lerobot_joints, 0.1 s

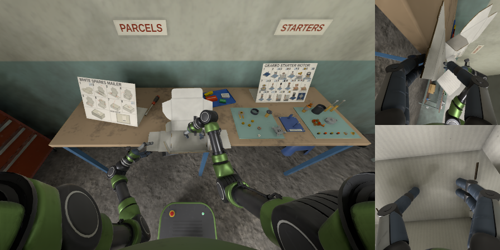R joints -13 16 98 37 -98 110, 556 -45 870, 11 -1 -99, 4 -100 2, 72, tips 0 -45 145, 12 44 147, -12 44 147. L joints 37 -10 89 116 -89 77, 484 236 866, 67 -70 -26, 17 -19 97, 36, tips 0 27 146, 12 -26 147, -12 -26 147. Torso joints 592. Base. Head 0 53. Camera 104 1 1590, 61 0 -79, 0 -100 0
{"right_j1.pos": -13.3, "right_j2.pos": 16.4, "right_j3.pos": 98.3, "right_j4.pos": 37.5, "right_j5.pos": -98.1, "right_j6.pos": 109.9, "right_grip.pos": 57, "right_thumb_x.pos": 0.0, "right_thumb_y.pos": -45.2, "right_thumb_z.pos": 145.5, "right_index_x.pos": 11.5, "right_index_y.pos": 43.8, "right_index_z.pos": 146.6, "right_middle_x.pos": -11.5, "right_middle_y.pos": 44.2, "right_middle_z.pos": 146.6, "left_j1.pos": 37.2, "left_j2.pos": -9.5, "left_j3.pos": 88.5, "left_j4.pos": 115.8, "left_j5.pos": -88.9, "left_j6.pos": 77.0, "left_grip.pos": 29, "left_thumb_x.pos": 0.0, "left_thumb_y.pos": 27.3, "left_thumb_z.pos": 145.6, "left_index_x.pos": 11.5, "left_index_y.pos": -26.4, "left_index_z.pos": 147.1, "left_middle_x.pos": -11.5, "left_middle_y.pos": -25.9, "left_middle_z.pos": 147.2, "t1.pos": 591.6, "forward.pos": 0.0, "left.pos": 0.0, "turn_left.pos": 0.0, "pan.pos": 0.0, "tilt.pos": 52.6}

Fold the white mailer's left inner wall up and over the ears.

{"right_j1.pos": -12.8, "right_j2.pos": 15.7, "right_j3.pos": 97.3, "right_j4.pos": 38.2, "right_j5.pos": -96.7, "right_j6.pos": 108.6, "right_grip.pos": 45, "right_thumb_x.pos": 0.0, "right_thumb_y.pos": -44.0, "right_thumb_z.pos": 145.4, "right_index_x.pos": 11.5, "right_index_y.pos": 43.5, "right_index_z.pos": 146.9, "right_middle_x.pos": -11.5, "right_middle_y.pos": 38.9, "right_middle_z.pos": 148.0, "left_j1.pos": 36.9, "left_j2.pos": -7.8, "left_j3.pos": 93.0, "left_j4.pos": 115.1, "left_j5.pos": -90.3, "left_j6.pos": 84.7, "left_grip.pos": 29, "left_thumb_x.pos": 0.0, "left_thumb_y.pos": 27.2, "left_thumb_z.pos": 145.7, "left_index_x.pos": 11.5, "left_index_y.pos": -27.2, "left_index_z.pos": 147.1, "left_middle_x.pos": -11.5, "left_middle_y.pos": -26.5, "left_middle_z.pos": 147.2, "t1.pos": 590.8, "forward.pos": 0.0, "left.pos": 0.0, "turn_left.pos": 0.0, "pan.pos": 0.0, "tilt.pos": 52.7}
